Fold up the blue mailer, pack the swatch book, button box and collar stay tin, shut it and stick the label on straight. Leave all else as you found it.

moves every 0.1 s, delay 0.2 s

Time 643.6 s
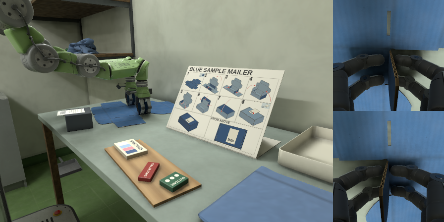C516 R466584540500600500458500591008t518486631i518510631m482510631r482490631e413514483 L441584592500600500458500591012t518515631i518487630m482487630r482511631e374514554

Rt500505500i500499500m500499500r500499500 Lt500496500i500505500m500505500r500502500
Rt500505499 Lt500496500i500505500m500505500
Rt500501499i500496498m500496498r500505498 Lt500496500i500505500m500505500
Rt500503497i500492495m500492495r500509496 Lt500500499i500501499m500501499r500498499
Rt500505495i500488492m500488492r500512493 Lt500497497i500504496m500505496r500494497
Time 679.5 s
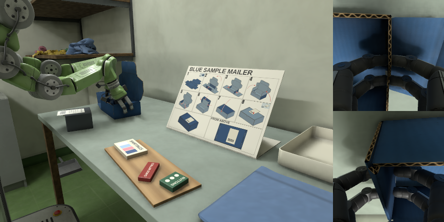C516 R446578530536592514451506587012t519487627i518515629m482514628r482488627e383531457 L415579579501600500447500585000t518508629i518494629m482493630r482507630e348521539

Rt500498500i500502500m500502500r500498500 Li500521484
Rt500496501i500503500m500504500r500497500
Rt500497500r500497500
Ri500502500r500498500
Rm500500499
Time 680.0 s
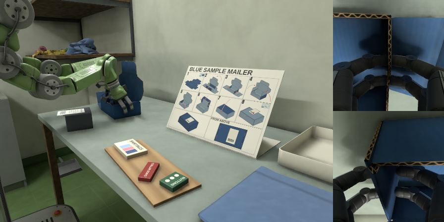C516 R446578530536592514451506587020t519483628i518519629m482517628r482485627e383531457 L415579579501600500447500584000t518508629i518494629m482493630r482507630e348521539

R500499500500500499500m500499500
R501493499500500493500i500499500
R502486499501501484500
R502483499503500479500i500497499
R501483500505497478500
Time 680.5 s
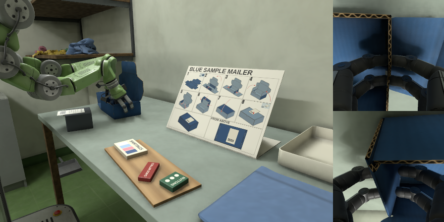C516 R447576530543589514451509587024t519482627i518522630m482518628r482484627e382532456 L415579579501600500447500584000t518508629i518494629m482493630r482507630e348521539

R499486501506489481500
R497490501505482486500i500496499
R497495500503477492500i500496498
R498499500501475497500t500500503i500499500m500501502r500498503
R498500500501482499500t500503504i500501501m500498503r500501504
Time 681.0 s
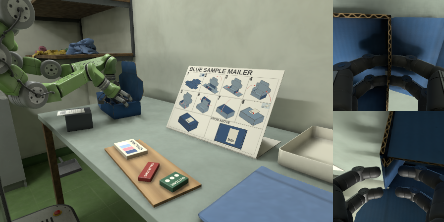C516 R447568532563570534440517578023t519482627i518521630m482518628r482484627e375536444 L415579579501600500447500585000t518508629i518494629m482493630r482507630e348521539

hold
R499501500500498500500t500504501m500496501r500504501
R500501500t500504500m500495500r500505500
Rm500495500r500505500
Rt500503500m500495500r500505500
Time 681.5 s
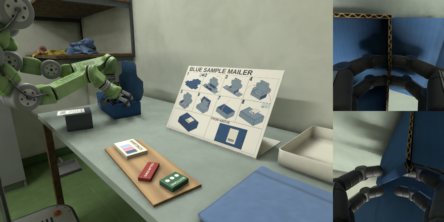C516 R446568532556569547425517564021t519486631i518523631m482515631r482485631e372537438 L415579579501600500447500585000t518508629i518494629m482493630r482507630e348521540

Rt500498500m500495500r500505500
Rm500495500r500505500
Rm500495500r500505500
Rt500501499i500497499m500498499r500502499
Rt500507496i500488495m500490493r500510493
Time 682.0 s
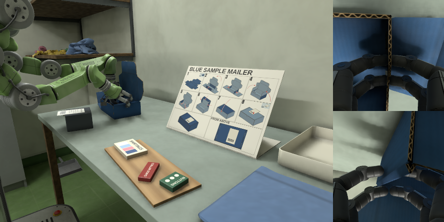C516 R447568532556569547425517564022t519486631i518523631m482508631r482492631e372537438 L415579579501600500447500585000t518508629i518494629m482493630r482507630e348521539

Rt500513493i500480490m500483487r500517487
Rt500514491i500476486m500480484r500520484
Rt500511493i500482490
Rt499513492i500480489m500479485r500521485
hold
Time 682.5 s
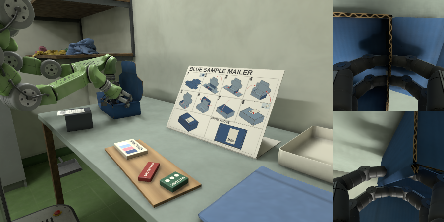C516 R447568532556569547425517564012t519490629i518518629m482506629r482495629e372537438 L415579579501600500447500585000t518508629i518494629m482493630r482507630e348521539

R499501500495500502500m500478485
R500503501490499506500
R500504502487499508500
R500506502486499508500
R499507501485499509500
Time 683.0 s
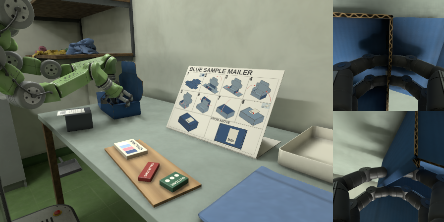C516 R447569532552576540424518563011t518491629i518518630m482505630r482495630e374536441 L415579579501600500447500585000t518508629i518494629m482493630r482507630e348521540

R499510501485499509500i500479487
R500513501485499509500
R500516501485499510500
R500519500485500511500
R500521500485500511500
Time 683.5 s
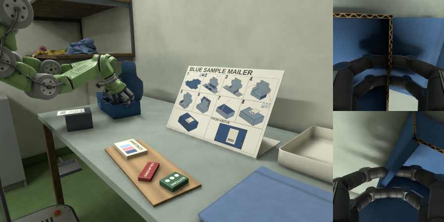C516 R447570532541589520422523558009t518491630i518516630m482505628r482494627e382531454 L415579579501600500446500584000t518508629i518494629m482493630r482507630e348521540

R500522500489499509500i500481486m500481489r500522489
R500522499493499506500
hold
hold
R500516499498499504500
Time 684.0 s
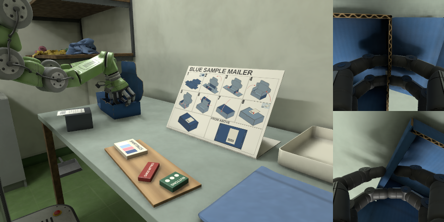C516 R446570532534594506420526555010t517490631i518515630m482504626r482493625e387526464 L414579579501600500446500584000t518508629i518494629m482493630r482507630e348521540

R500511499498500503500
R499506499498500501500
R499502500499500500500
R499501500
hold
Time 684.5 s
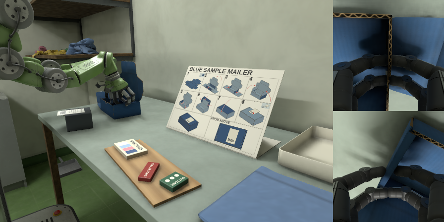C516 R446570532536593507421527555009t517490631i518515630m482504627r482493627e386526463 L414579579501600500446500584000t518508629i518494629m482493630r482507630e348522540

hold
R499502499506499497500
R498501499514499493500t501516488i500480486m500479486r500524486
R498501497518499490500
R498501497518498489500i500482490m500477484
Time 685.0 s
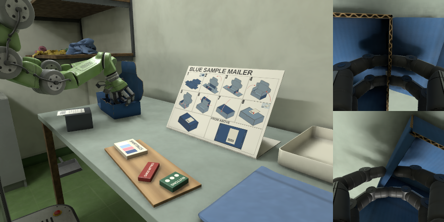C516 R446569533540591514422525557009t517490631i518515629m482505629r482495629e385528460 L415579579501600500446501584000t518508629i518494629m482493630r482507630e348521540

R498501498518498489500
R499501498517499490500
R499502498511499493500
R499503499503499497500
R500505500495500502500
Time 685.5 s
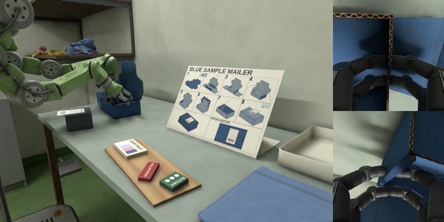C516 R446568533553573542425518563007t519491631i518514628m482505630r482496630e374535442 L415579579501600500446500584000t518508629i518494629m482493630r482507630e348521540

R500507501490500506500
R500508501488499508500
R500510501488499508500
R500512500488499508500
R499513500487499508500
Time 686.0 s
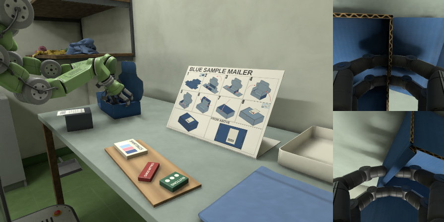C516 R446569533547582532423520561008t519491631i518515628m482505630r482496630e377533447 L415579579501600500446500584000t518508629i518494629m482493630r482507630e348521540

R499515500487499508500
R499518500487499508500t500515489i500481488
R499521499487499509500
R499523499488499509500
R499523498491499507500
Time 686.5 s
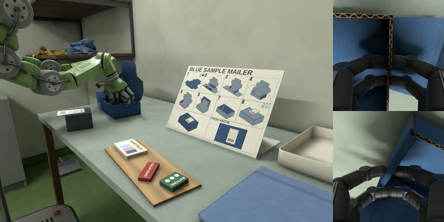C516 R446570533537592513421524556008t519490631i518515630m482505629r482495629e384528459 L414579579501600501446500584000t518508629i518494629m482493630r482507630e348521540

hold
R500523498496500505500m500479487r500523487
hold
hold
R499517498498500504500
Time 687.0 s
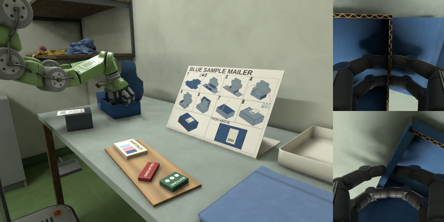C516 R446570533535594506420526554008t519490632i518514630m482504628r482494627e387526464 L414579579501600501446500584000t518508629i518494629m482493630r482507630e348521540

R499512499498500503500
R499506499499500501500
R499501500
R499501500499500501500
R499501500
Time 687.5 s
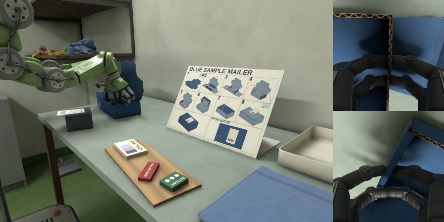C516 R446570533536593507420526555008t519490632i518514630m482504629r482494628e386526463 L414579579501600500446500584000t518508629i518494629m482493630r482507630e348522540

hold
hold
hold
R499501499507500497500
R499501498514499492500
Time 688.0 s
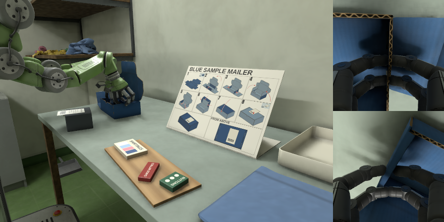C516 R446569533536593507421526555008t519491632i518514630m482505629r482495629e386526463 L414579579501600500446500584000t518508629i518494629m482493630r482507630e348522540

R499501497517499490500m500478484r500523484
R499501497518499490500
R499501498518499489500i500482489
R499502498517499489500
R499502498511499493500
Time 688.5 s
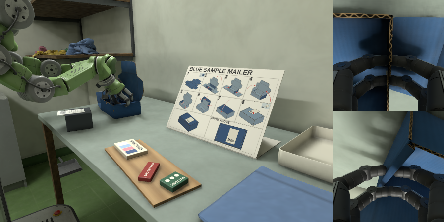C516 R446568533548581533424520561007t519491632i518514628m482505630r482495630e378532449 L415579579501600500446500584000t518508629i518494629m482493630r482507630e348521540

R500503499503499498500i500483491
R500505500495499502500
R500507501490499505500
R501508501488499507500 Lt500488492i500521483m500521485
R501510500487499508500
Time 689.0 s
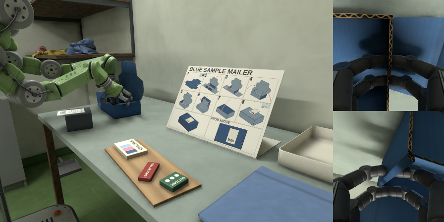C516 R446568533552576540424519562007t519491632i518514628m482505630r482495630e374535442 L414579579501600500446500584000t518508629i518494629m482493630r482507630e348521540

R500511500487499508500
R500513500487499508500
R500515500487499508500
R499517499487499508500i500482489
R500520499487499509500
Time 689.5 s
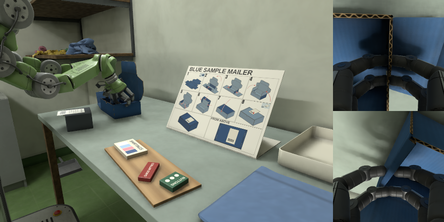C516 R447569533541589521421522558008t519490631i518514629m482505630r482495629e382530455 L414579579501600500446500584000t519508629i518494629m482493630r482507630e348521540

R500522499487499509500
R500522498491500507500i500480486r500522486
hold
hold
Rt499514490i500483488m500479489r500520489 L501502499t500489493i500519485m500519487r500479485
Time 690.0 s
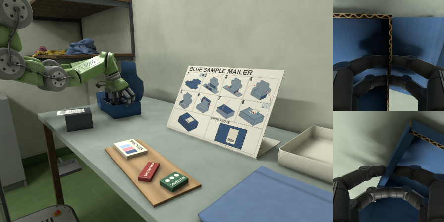C516 R446570533534594506420525554009t519490631i518515630m482506628r482495628e387525464 L414579579501600500446500584000t519508629i518494629m482493630r482507630e348521540

Rt499511492i500487491m500484492r500516492 L501502499500500501500t500493496i500513491m500513492r500486491
Rt499509494i500490494m500486495r500513495 Lt500498499i500505498m500505498r500495498
R500521498t500508495i500493495m500489496r500511497 Lt500501500i500499500m500499500r500500501
Rt500507496i500495496m500490498r500510498 Lt500501500r500501500
Rt500506496i500496497m500492498r500509499 Lt500502500i500498500m500498500r500502500
Ri500497498m500493499r500508500 Lt500502500i500498500m500498500r500503500
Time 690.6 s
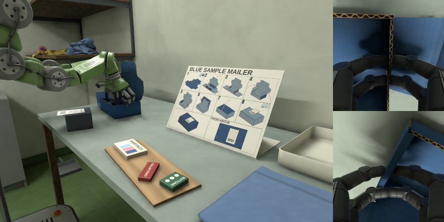C516 R446570533534594506419525554009t518489631i518514630m482505628r482495627e387525464 L414579579501600501445500584000t519509629i518494630m482492630r482507631e348521540

Rt500505497i500498498 Lt500506501i500492500m500493500r500507500
Rr500507500 Lt500508501i500490501m500491500r500509500
Rm500494499 Lt500506501
Ri500499499m500494500 Lm500496500
hold
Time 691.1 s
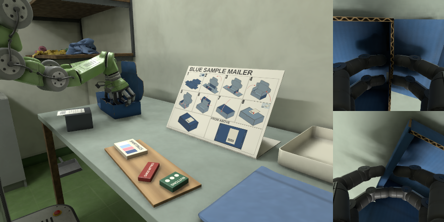C516 R446570533534594506419525553009t519489631i518514629m482505628r482494627e387525465 L414579578501600501446500584012t519515630i518487630m482486630r482514631e348522540

Rr500506501
R500520498t500504498 L502499501t500501500i500498500m500498500r500501500
R500517498498500503500 L502488501t500507500i500493500m500493500r500507500
R500514498m500495500 L501476501499500500500t500512501i500488500m500488500r500512500
R500511498499501502500 L499465503498500499500
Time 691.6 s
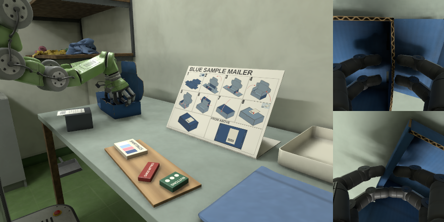C516 R446570533534594506419525553009t519489631i518514629m482505628r482494627e387525465 L414578579501600501446500584021t519519631i518482631m482481631r482518631e348521540

R500509499 L495460508496500498500t500506501
R500508499 L486462516492500497500
L479468525489500495500
R500509499499500501500 L477477533489500494500t500500499
L478486537490500495500
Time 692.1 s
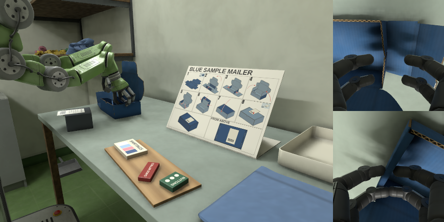C516 R446570533534594506419525553010t519489632i518515629m482506629r482495628e387525464 L410559583506600492446509584044t519530632i518470631m482470631r482530631e347514542

L482493533492500496500
L488497525495500497500
L494500513
hold
L500500500
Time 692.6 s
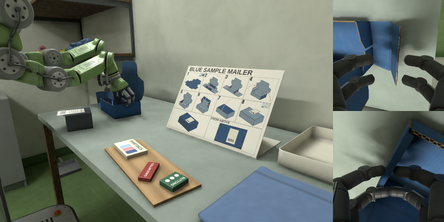C516 R446570533534594506419526553009t519489632i518514629m482506630r482495629e387525464 L400553599515596478448526581044t519530631i518470631m482470631r482530631e343508554

hold
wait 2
L502501500
L503502500
hold
hold
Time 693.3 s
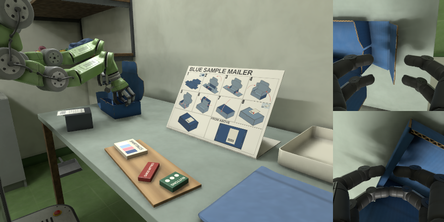C516 R446570533534594506419526553010t519489632i518514629m482506630r482495629e387525464 L400553599515597479448526581044t519530631i518470631m482470631r482530631e343508555

hold
Rt500506496i500497499m500492497r500508498 L495502510501500501500
Rt500510493i500491495m500485492r500514493 L490506520503500502500
Rt500515489i500483490m500478486r500521487 L488514526504499502500e499501508
Rt499516488i500481488m500477484r500523485 L488523525505499503500
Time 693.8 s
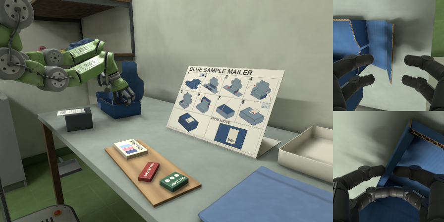C516 R446570533534594506419526553009t519489631i518515629m482506630r482495628e387525464 L399554602514597480447524582044t519530631i518470631m482470631r482530631e343508555

L493528515
Rt499516488 L499530502
L507518488497500499500
L514504476491500497500
L518498470487500495500
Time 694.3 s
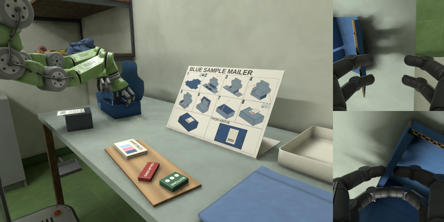C516 R446570533534594506420526554009t518489632i518514629m482505629r482495628e387525464 L395567610511598483446520582044t519530631i518470631m482470631r482530631e343512559

L520498467486499495500
L520499466486499495500
L520501466488500494500
L520503467490500494500
L519504469492500495500
